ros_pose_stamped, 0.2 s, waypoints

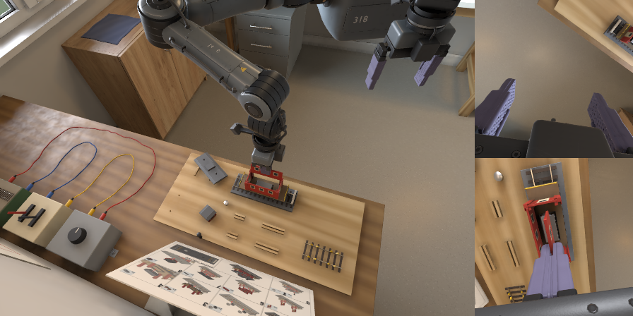R 376 -337 955, 1 0 -100, -93 37 -1, 2. L 316 -55 1201, 0 0 -100, 0 -100 0, 94. Base. Camera 773 -367 1611, -56 -7 -83, 1 100 -9
right_pose: {position: {x: 0.3757, y: -0.3369, z: 0.9549}, orientation: {x: -0.562, y: 0.827, z: -0.002, w: 0.002}}
right_gripper: {position: 0.0019}
left_pose: {position: {x: 0.3156, y: -0.0548, z: 1.2012}, orientation: {x: 1.000, y: 0.000, z: -0.001, w: 0.000}}
left_gripper: {position: 0.0940}
base: {forward: 0.0000, left: 0.0000, turn_left: 0.000}

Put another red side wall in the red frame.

right_pose: {position: {x: 0.3591, y: -0.3355, z: 0.9469}, orientation: {x: -0.562, y: 0.827, z: -0.001, w: 0.000}}
right_gripper: {position: 0.0000}
left_pose: {position: {x: 0.3159, y: -0.0548, z: 1.2015}, orientation: {x: 1.000, y: 0.000, z: 0.000, w: 0.000}}
base: {forward: 0.0000, left: 0.0001, turn_left: 0.000}
